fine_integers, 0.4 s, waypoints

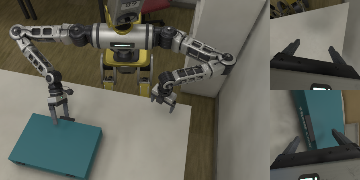R 395 -299 95, 70 15 -70, 72 -13 68, 109. L 320 205 130, 0 -1 -100, 56 83 -1, 99. Base. Camera 925 97 1132, -57 -3 -82, -4 100 0
39464,-29930,9471,18903,17583,9280,10937,31996,20477,13041,9129,30038,-101,9913,0,0,0

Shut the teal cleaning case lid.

38064,-32543,10473,18930,17617,8839,10912,31979,20476,13053,9127,30037,-97,10869,0,-1,4
